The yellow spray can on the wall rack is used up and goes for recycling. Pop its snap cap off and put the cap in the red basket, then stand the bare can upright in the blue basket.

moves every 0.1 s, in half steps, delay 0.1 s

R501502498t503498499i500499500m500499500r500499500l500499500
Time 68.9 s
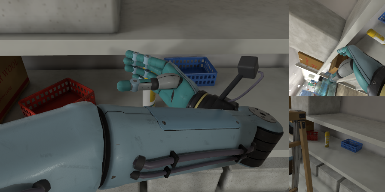C536 R493548340402483506505503600096t515488623i521606624m504606625r487607622l472604602e461535266

Rt501488495i501501499m500487501r500492501l499493504
Rt501482492i501500500l499495503
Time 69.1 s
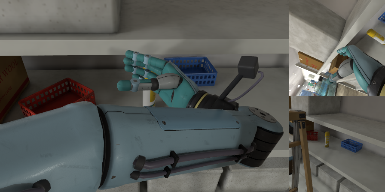C536 R493548340402483506505503600096t517487623i521605624m504605625r487606622l472603603e461535266

Rt500484492i500496501m500490500r500493501l500496502
Ri499494501m500495499r500495500l501494503
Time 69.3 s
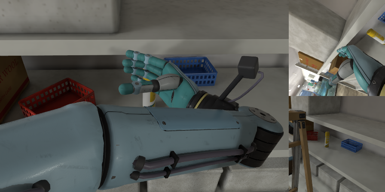C536 R493548340402483506505503600096t517475618i522606624m504595626r487599623l471599605e461535266

Ri500496501r500495500
Ri500496501r500496499l501496502
